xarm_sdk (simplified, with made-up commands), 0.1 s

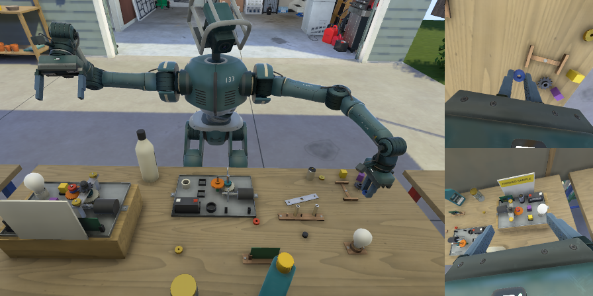R 426 -468 408, 72 7 -69, 10 -100 0, 110. L 493 575 72, 1 0 -100, -100 -1 -1, 23. Base. Camera 1108 22 743, -79 1 -61, 0 100 2
right.set_servo_cartesian([425.7, -467.5, 407.6, -179.7, -46.7, 5.3])
right.set_gripper_position(850)
left.set_servo_cartesian([492.8, 575.5, 72.4, -179.3, -0.2, -89.5])
left.set_gripper_position(178)
base.move(0.0, 0.0, 0.0)

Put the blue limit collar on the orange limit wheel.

right.set_servo_cartesian([425.8, -467.4, 407.6, -179.7, -46.7, 5.3])
left.set_servo_cartesian([486.4, 522.1, 79.4, -179.5, -0.4, -89.4])
left.set_gripper_position(148)
base.move(0.0, 0.1, 0.0)
